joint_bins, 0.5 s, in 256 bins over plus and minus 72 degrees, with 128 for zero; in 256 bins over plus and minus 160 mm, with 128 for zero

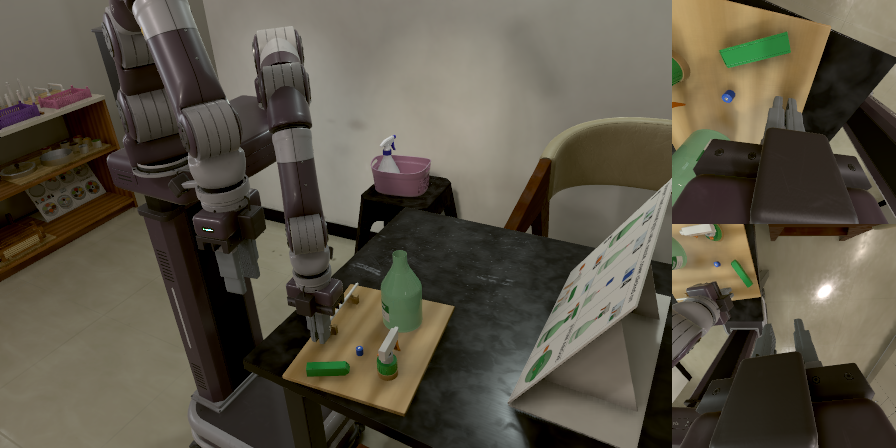R joints 27 26 9 105 0 40 -37, 407 -368 1047, 0 0 -100, 18 -98 0, 28. L joints -49 74 16 56 1 34 -34, 386 -189 790, 0 -1 -100, -99 -12 0, 6. Torso joints 784. Base. Camera 909 -807 1488, -52 70 -49, 83 55 -10

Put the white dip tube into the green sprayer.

102 132 129 126 128 126 152 76 133 80 158 167 130 71 138 0 127 128 128 128
